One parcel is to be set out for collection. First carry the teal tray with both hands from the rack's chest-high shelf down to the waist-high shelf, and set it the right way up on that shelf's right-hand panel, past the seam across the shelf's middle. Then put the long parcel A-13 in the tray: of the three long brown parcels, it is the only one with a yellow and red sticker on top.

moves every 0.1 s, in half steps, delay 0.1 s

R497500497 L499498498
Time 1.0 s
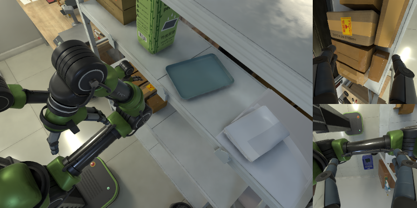C561 R456620295500600500578500563126t500425646i512574647m488574647e489645324 L478779447537588530432548445126t500575645i512426647m488426647e402724385

R499498498
R499492498e500498500 Le503490503
R499486498e500490500 L498500499e503482503
R497478497e500482500 Le503474503
R497472497e500476500 Le503466503
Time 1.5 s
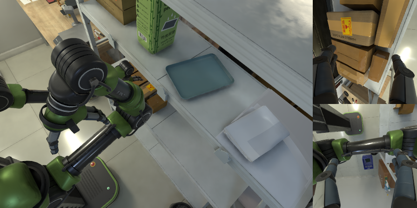C561 R456619294500600500578500563126t500425646i512574647m488574647e489644324 L479779447537588530431548445126t500575645i512426647m488426647e402722385

R496464499e500470500 Le503458503
R496458499e500462500 Le505450504
R497452497e500456500 Le507444504
R499448498e502452499 Le508440507
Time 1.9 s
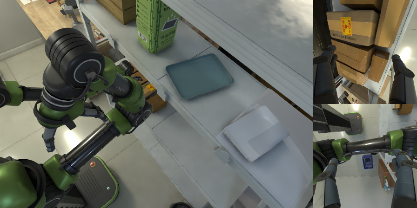C561 R456613295500600500578500563126t500425646i512574647m488574647e489639324 L479779447537588530431548445126t500575645i512426647m488426647e402718385

R499444498e502450499 Le508436507
R499442498e501448498 Le510432507
R497442497e500446500 Le514428510
R497444497e500448500 Le515426511
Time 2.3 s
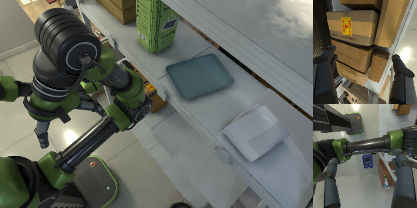C561 R456604295500600500578500563126t500425646i512574647m488574647e489631324 L479779447537588530431548445126t500575645i512426647m488426647e403709386

R497446497e500450500 Le517422513
R499448498e502454501 Le520418517
R499452498e502458501 Le525414520
R499458498e502462501 L497496497e525418520
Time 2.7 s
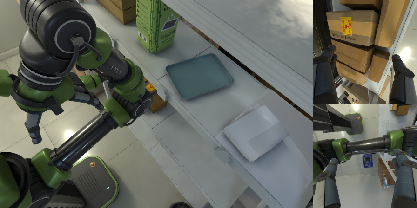C561 R456595294500600500578500563126t500425646i512574647m488574647e489620324 L479780447537588530431548445126t500575645i512426647m488426647e406694388

R496464499e500470500 Le525426520
R496472499e500476500 Le524436518
R496480499 L497494497e520450517
R497488497 Le514466510
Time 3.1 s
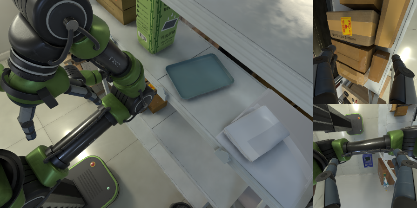C561 R456590295500600500578500563126t500425646i512574647m488574647e489616324 L479780447537588530432548445126t500575645i512426647m488426647e408686390

hold
hold
hold
R497502497503506505500t500503500i500497500m500497500 L502488486499492498500t500497500i500504500m500504500
R497506497505514510500t500511500i500489500m500489500 L509480476500486494500t500488500i500512500m500512500
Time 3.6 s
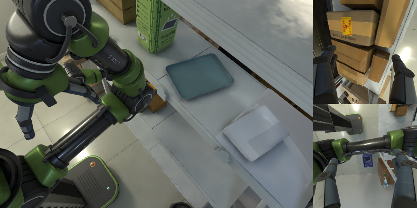C561 R456590294500600500578500563126t500425646i512574647m488574647e489615324 L479779447537588530432548445126t500575645i512426647m488426647e409683391

R499512498509522517500t500512500i500488500m500488500 L517468459499476489500t500488500i500512500m500512500
R501516496512530522500t500511499i500489499m500489499 L522458448498468485500t500489500i500511500m500511500
R508520500515534526500t500510499i500490499m500490499 L524446434497462482500t500489500i500511500m500511500
R515524507517538526500t500511500i500489500m500489500 L524438428498458480500t500489500i500511500m500511500
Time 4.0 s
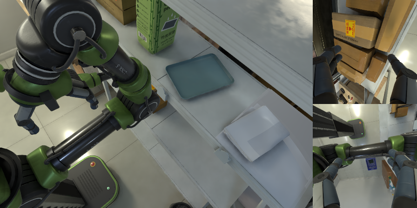C561 R456592295491599505585505553105t500438646i512560647m488560647e498619315 L482775441538586534442551436105t500562646i512440647m488440647e403694382

R521524513517540528500t500512500i500488500m500488500 L521432423496454478500t500489500i500511500m500511500
R528524519517542528500t500513500i500487500m500487500 L518428420497454476500t500489500i500511500m500511500
R536524526517542526500t500512500i500488500m500488500 L513422416495454475500t500489500i500511500m500511500
R543526530520542525500t500512500i500488500m500488500 L507416414495454474500t500489500i500511500m500511500
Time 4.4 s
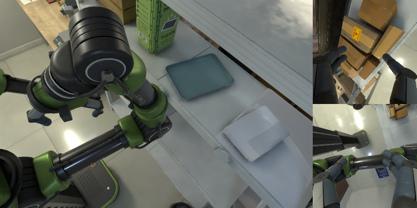C561 R460596297478596517593515534077t500452645i512546646m488546646e506629301 L486764430538582543466555424079t500549646i512453647m488453647e396703372

R552528535520542525500t500512500i500488500m500488500 L504410411495454474500t500489500i500511500m500511500
R558528536518542524500t500512500i500488500m500488500 L502406411494454473500t500489500i500512500m500512500
R565530541518542522500t500512500i500488500m500488500 L498400410493454475500t500488500i500512500m500512500
R571530542516544522500t500512500i500488500m500488500 L496396411491456474500t500488500i500512500m500512500
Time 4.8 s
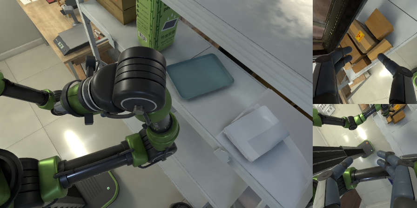C561 R467599303471591530595525517053t500464645i512534647m488534647e509638292 L487752418538578549491556418057t500538646i512464647m488464647e391707365

R578532545516544522500t500504499i500497499m500497499 L493392414489456474500t500497499i500501499m500501499
R582534546515544519500t500514495i500489497m500489497 L490388415489456474500t500490497i500508498m500508498
R588536548515542519500t500502500i500498500m500498500 L489384417487456473500t500496500i500504500m500504500
R592538549513542519500t500513497i500490498m500490498 L490378422487456473500
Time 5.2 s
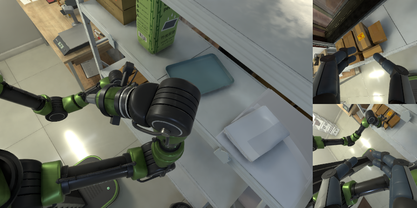C561 R479604310469584545593536497033t500475644i512525646m488525646e509650283 L487735404536576555519551416039t500528645i512472646m488472646e386711358

R596540548511542518500t500497503i500501502m500501502 L491374426485456474500t500500501i500500501m500500501
R600542549510542516500t500505499i500496499m500496499 L493368433483458474500t500488497i500509498m500509498
R604542548508540515500t500494502i500503501m500503501 L498362439482458476500t500499500i500501500m500501500
R607542547507538512500i500502501m500502501 L500358446482460478500t500492497i500507498m500507498
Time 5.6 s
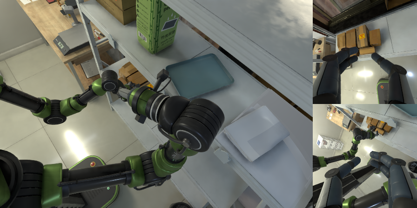C561 R497612319473577558585548477021t500481644i512520646m488520646e506661277 L486713390533575557549538422023t500520644i512479646m488479646e389710354

R608544543505536512500 L502354452482462478500t500505502i500498501m500498501
R609544541502534509500 L505354457481464480500t500504501
R611546542499532510500 L509352463479464481500
R613548542495532509500 L514352469479464481500
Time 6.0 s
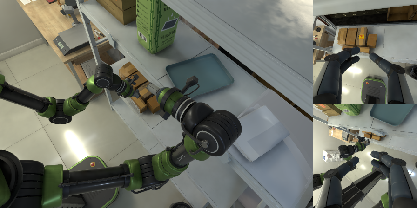C561 R513618325478574564576554464028t500477645i512522647m488522647e505665276 L486693383530577556566526430024t500521645i512480646m488480646e397706353

R619552542493532508500 L522354477476462482500
R623554543490532505500 L532362483476462484500
R625556542488530505500 L549376490472462487500
R628556541484528504500 L564390496472462487500
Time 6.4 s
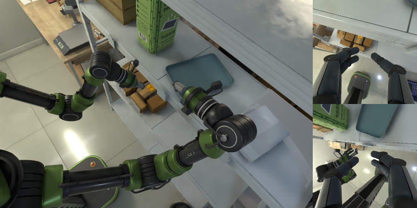C561 R535627333486575564564556448028t500477645i512522647m488522647e505665277 L491667379526582551583508445027t500523645i512479647m488479647e418691354

R628558539480526504500 L585406503471462491500
R627560536478524504500 L605420505471462493500
R620558530474520503500 L623440502470464495500
R614558524470518501500 L633458494471466498500
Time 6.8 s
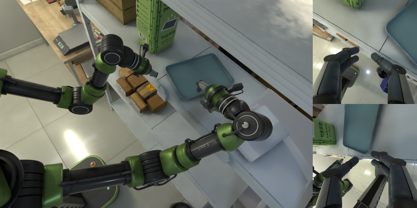C561 R554636338491581559556553436028t500477645i512522647m488522647e507659279 L503654379520588544592498461027t500523645i512479647m488479647e429678355

R604554515468514501500 L636478479471468498500
R593552505466512500500 L629494462473472498500
R575544495467508498500 L606510440475476499500
R556536488470504497500 L581518426480480498500
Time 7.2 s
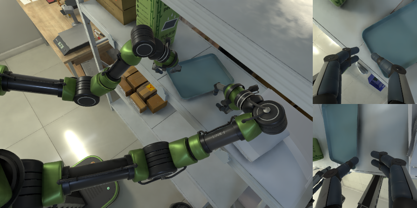C561 R575648340494590543548541422028t500477645i512522647m488522647e511641283 L527650375512594531598493481028t500523645i512479647m488479647e441656354

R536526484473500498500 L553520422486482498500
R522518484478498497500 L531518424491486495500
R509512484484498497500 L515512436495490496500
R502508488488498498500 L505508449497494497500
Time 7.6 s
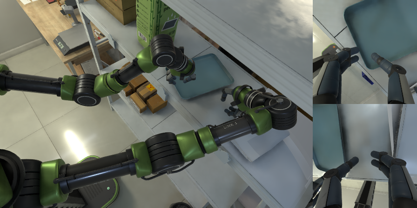C561 R582652338494595531548530417028t500477645i512522647m488522647e512630284 L536652364510596525599492491028t500523645i512479647m488479647e443651349

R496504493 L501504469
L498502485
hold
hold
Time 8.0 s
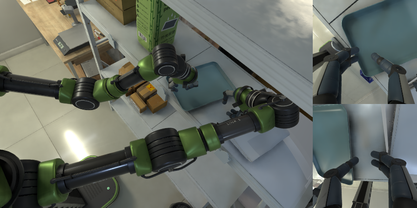C561 R583654336494596526549526416028t500477645i512522647m488522647e513624284 L538653358510597524599491494028t500523645i512479647m488479647e443651345

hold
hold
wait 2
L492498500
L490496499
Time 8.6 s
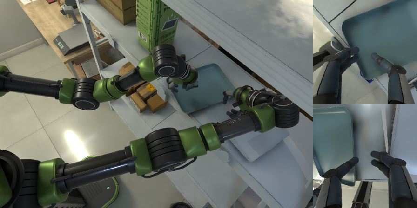C561 R583654336494596526549525416028t500477645i512522647m488522647e513624284 L538654358511597524599491494028t500523645i512479647m488479647e443651345

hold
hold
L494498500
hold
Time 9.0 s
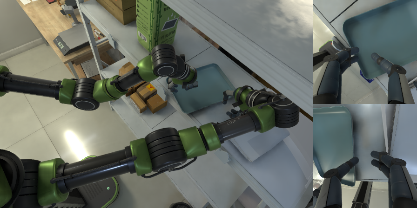C561 R583654336494596526549525416028t500477645i512522647m488522647e513624284 L537653358511597524599491494028t500523645i512479647m488479647e443651345

hold
L493504483501502498500
L488508463503502497500
L484516441507504498500
L483520432509504498500
L485530439507504498500
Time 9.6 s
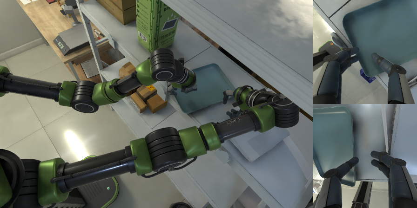C561 R583654336494596526549525416028t500477645i512522647m488522647e513624284 L536655353512596525599490492028t500523645i512479647m488479647e442654342

L489538455505504497500
L490540476502502499500
L494536492
L496524499
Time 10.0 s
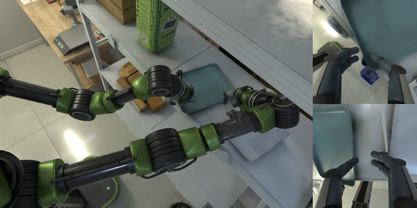C561 R583654336494596526549525416028t500477645i512522647m488522647e513624284 L535660345513595528599489490028t500523645i512479647m488479647e439659337

L496512501
hold
hold
hold
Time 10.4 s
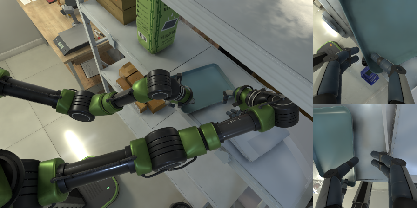C561 R583654336494596526549525416028t500477645i512522647m488522647e513624284 L535663345513595528599489490028t500523645i512479647m488479647e439661337

L496500499t500495500i500505500m500505500
L496502501
Li500505500m500505500
Lt500495500i500505500m500505500
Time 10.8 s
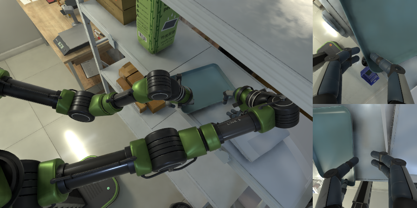C561 R583654336494596526549525416028t500477645i512522647m488522647e513624284 L535663344513595528599489490022t500520645i512481647m488481647e439661337

Lt500495500i500505500m500505500
L496504501t500495500i500501500m500505500
Lt500495500m500505500
L496506501t500495500m500505500
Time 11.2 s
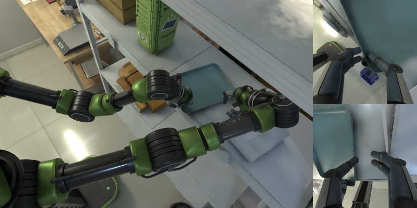C561 R583654336494596526549525416028t500477645i512522647m488522647e513624284 L535663344514595528599489490014t500516646i512484647m488487647e438661337

Lt500494500m500505500
Lt500494500m500506500
Lt500494499
Lt500493499m500504500
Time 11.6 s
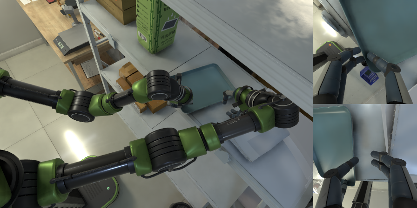C561 R583654336494596526549525416028t500477645i512522647m488522647e513624284 L535663344514595528599488490009t500514646i512483647m488492647e438661337

Lt500493499
hold
L493502502t500489494i500511496m500509495
L493494502t500479487i500520491m500518490
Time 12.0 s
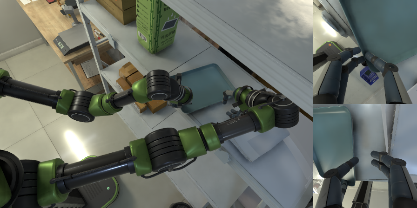C561 R583654336494596526549525416028t500477645i512522647m488522647e513624284 L535663344514595528599488490003t500509646i512483647m488495647e438661337

L497490510499504502500t500471480i500527487m500525485
L502486521500508500500t500473482m500523486
L505486537500516500500
L508490557500524500500t500477485i500521490m500522487
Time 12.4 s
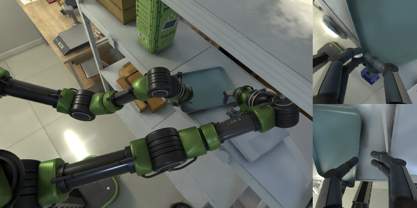C561 R583654336494596526549525416028t500477645i512522647m488522647e513624284 L536662346514595527599489488000t500506643i512487646m488497646e439661338

L511494572500532500500t500481489i500517493m500518490
L512496585500538500500t500479487i500519491m500521488
L509496588501544498500t500476485i500521490m500523487
L504496585501548498500t500474484i500522489m500524486
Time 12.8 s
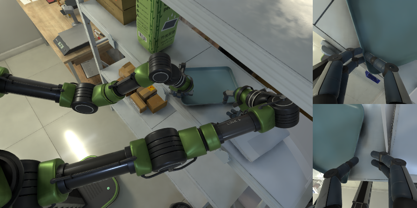C561 R583654336494596526549525416028t500477645i512522647m488522647e513624284 L538661359519595524594490468000t500507644i512487646m488497646e440659348

L498496577501550498500
L490498568501550498500
L484498560500550500500
L480498552500550500500
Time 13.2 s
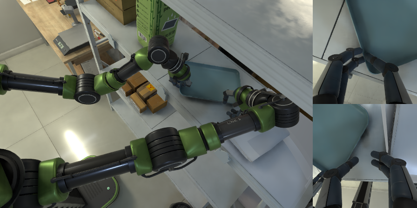C561 R583654336494596526549525416028t500477645i512522647m488522647e513624284 L538661369524595519584489447000t500506644i512487646m488497646e439659356

L476496545500550500500
L474496538500550500500
L472498531498548499500
L472500525498546499500
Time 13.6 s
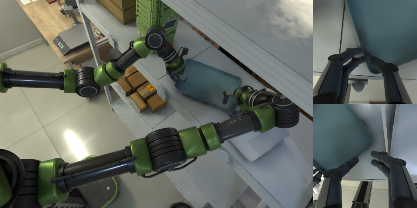C561 R583654336494596526549525416028t500477645i512522647m488522647e513624284 L536661376528595512566490426000t500506644i512487646m488497646e438659365

L471500519500542500500
L473500515501538498500
L476500510500534500500
L479500506500528500500
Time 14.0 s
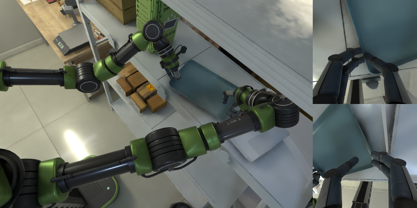C561 R583654336494596526549525416028t500477645i512522647m488522647e513624284 L531662379531595504546489412000t500506644i512487646m488497646e436658371

L482498505500522500500
L485498502500518500500
L489500501500512500500
L491500502500508500500
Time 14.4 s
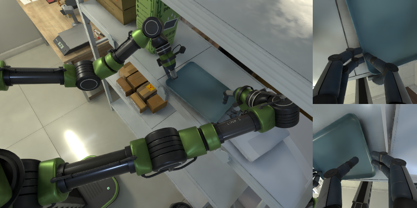C561 R583654336494596526549525416028t500477645i512522647m488522647e513624284 L530662380531595501537489408000t500506644i512487646m488497646e436657372

hold
hold
hold
R487502494 Lt500481489i500518492m500519490
R486508492 Lt500493497i500506498m500507497
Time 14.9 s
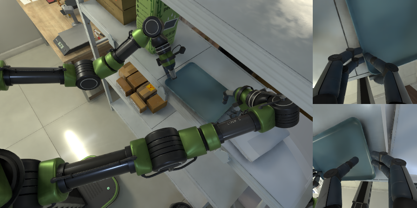C561 R583654336494596526549525416028t500477645i512522647m488522647e513624284 L530662380530595500534489407000t500506644i512487646m488497646e436657373

R485518487 Lt500501500i500499500m500499500
R487524488 Lt500502500i500498500m500498500
R488528490 L496498499496494499500t500503500i500497500m500497500
R489528495 L498498501494488500500t500503500i500496500m500496500
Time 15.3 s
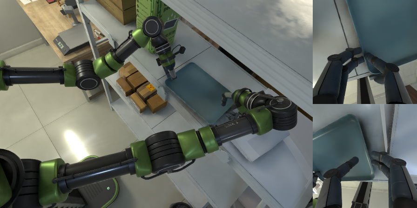C561 R582657335495596526549525416028t500477645i512522647m488522647e513631283 L529662380530595500534489407003t500509644i512484646m488495646e436657373

R490524497 L499498504489478501500t500513501i500489500m500483500
R490522499 L498498506487472502500i500491500
R492516500 L500498506482466503500i500496500m500488500
R492512500 L500498506480464502500i500501500
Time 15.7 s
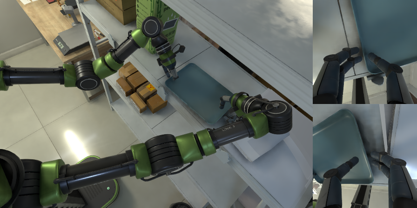C561 R582661334495596526549525416028t500477645i512522647m488522647e512635283 L530662380530595498545484412025t500520645i512476646m488481646e435658373

R492508500 L500498506480462502500i500503500
L500498506480462504500t500501500
L500498506480464502500
L500498506482466503500
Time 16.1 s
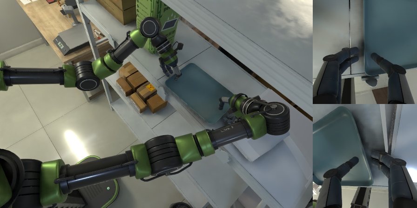C561 R582662334495596526549525416028t500477645i512522647m488522647e512636283 L531662381528596494562477425027t500523645i512478646m488479646e435660374

L500498506485470502500
L498498506487474502500
L499498504489478501500
L497498503491482502500
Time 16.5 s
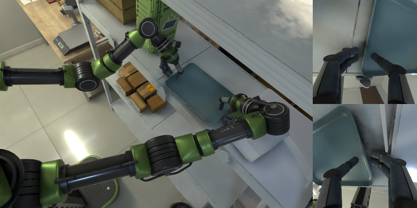C561 R582662334495596526549525416028t500477645i512522647m488521646e512636283 L531662382528595491573472438028t500523645i512478646m488479646e434661374

hold
Rm500501500
hold
hold
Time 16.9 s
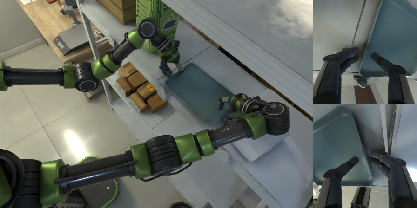C561 R582662334494596526549525416028t500477645i512522647m488521646e512636283 L532662382528595489578470445028t500523645i512478646m488479646e433662374

R494500500t500504500i500495500m500497501 L496502501t500496500i500504500m500504500
R494502500m500496500 L496504501i500505500
R494504500t500505500i500495500 L496506501t500496500m500504500
Rt500505500i500494500m500495500 L496506501t500496500i500505500m500504500
R494504500t500504500i500495500 Lt500496500i500505500m500504500
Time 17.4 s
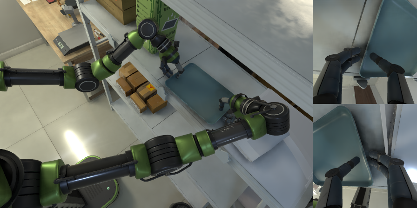C561 R582663334494596526549525416019t500481645i512517647m488517646e512636283 L532663382528595489578470445020t500519645i512483646m488482646e433663374

R494504500t500504500i500494500m500497501 L498504501t500496500i500505500m500504500
Rt500505500i500494500m500497501 L498504499t500496500i500505500m500503501
R494502500i500494500m500497501 Lt500496500i500505500m500503501
Rt500505500i500494500m500503501 Lt500496500i500505500m500503501
